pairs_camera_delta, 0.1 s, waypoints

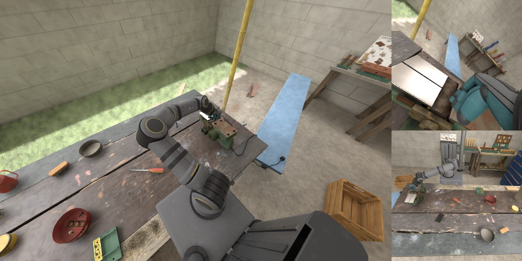R 117 -66 827, 0 62 78, 92 -32 25, 0, tips 17 37 67, 14 41 105, 5 37 62. Base. Head -38 52. Camera 1560, 0 -62 -78

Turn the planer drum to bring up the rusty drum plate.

position x=+0 y=+4 z=+2 rotation rx=-0.1 ry=-0.1 rz=+0.1 thumb thumb_x=+0 thumb_y=+0 thumb_z=+0 index index_x=+0 index_y=+0 index_z=+0 middle middle_x=+0 middle_y=+0 middle_z=+0 | base forward=+0 left=+0 turn_left=+0.0 | head pan=+0.1 tilt=+0.0
